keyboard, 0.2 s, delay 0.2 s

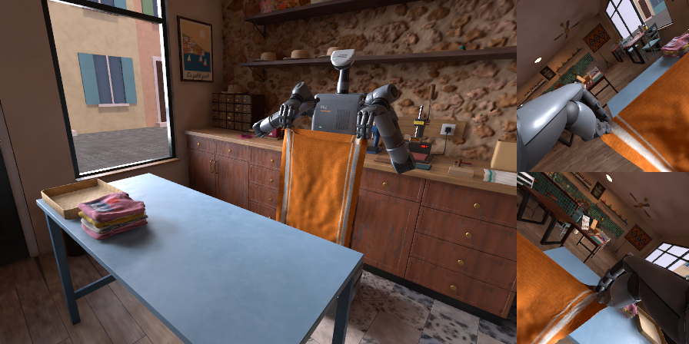R 138 153 1200, -18 95 -27, -49 -32 -81, 0, tips 14 42 124, 24 56 125, 6 55 126, -13 49 121. L 396 159 1010, -21 95 -24, 66 32 68, 0, tips 16 -36 124, 24 -50 125, 6 -50 126, -13 -48 121. Base. Camera 562, 1 30 95, 100 -2 0

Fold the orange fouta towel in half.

-
